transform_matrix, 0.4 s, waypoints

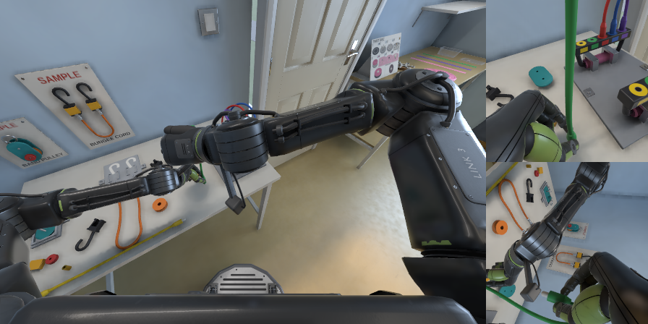R 382 135 1103, 78 15 -61, -20 98 -1, 3, tips 18 33 125, 16 58 126, 7 45 63, -10 43 56, -22 42 51. L 470 167 844, 14 -45 -88, -91 -42 7, 2, tips 16 -35 123, 16 -59 125, 7 -45 62, -10 -42 56, -22 -42 51. Base. Head 0 50. Camera 99 3 1391, 64 0 -77, 0 -100 0
right matrix: -0.598 -0.197 0.777 0.382 -0.126 0.980 0.152 0.135 -0.791 -0.007 -0.611 1.103; gripper: 0.003; thumb: 0.018 0.033 0.125; index: 0.016 0.058 0.126; middle: 0.007 0.045 0.063; ring: -0.010 0.043 0.056; little: -0.022 0.042 0.051
left matrix: 0.397 -0.907 0.141 0.470 -0.790 -0.416 -0.450 0.167 0.467 0.067 -0.882 0.844; gripper: 0.002; thumb: 0.016 -0.035 0.123; index: 0.016 -0.059 0.125; middle: 0.007 -0.045 0.062; ring: -0.010 -0.042 0.056; little: -0.022 -0.042 0.051
base: 0.000 0.000 0.000
head: 0.000 0.874

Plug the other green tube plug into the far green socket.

right matrix: -0.609 -0.045 0.792 0.450 -0.031 0.999 0.033 0.036 -0.793 -0.004 -0.610 1.068; gripper: 0.000; thumb: 0.017 0.046 0.121; index: 0.018 0.045 0.122; middle: 0.006 0.044 0.063
left matrix: 0.341 -0.931 0.132 0.548 -0.840 -0.364 -0.401 0.162 0.422 0.026 -0.906 0.942; gripper: 0.000; thumb: 0.019 -0.066 0.108; index: 0.022 -0.029 0.109; middle: 0.007 -0.044 0.063; ring: -0.011 -0.042 0.056; little: -0.021 -0.041 0.051
